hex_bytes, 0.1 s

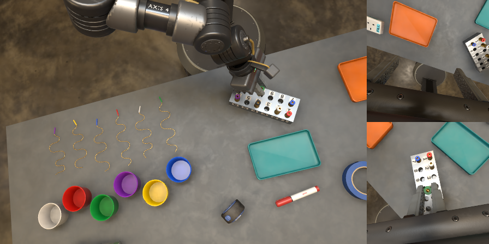R 127 714 263, 46 87 -18, -36 0 -93, 15. L 420 576 354, 0 100 0, -94 0 -35, 110. Camera 865, -13 96 23, 99 13 0

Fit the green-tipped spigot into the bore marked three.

81782A8C8800800800FFC800800800800800800000
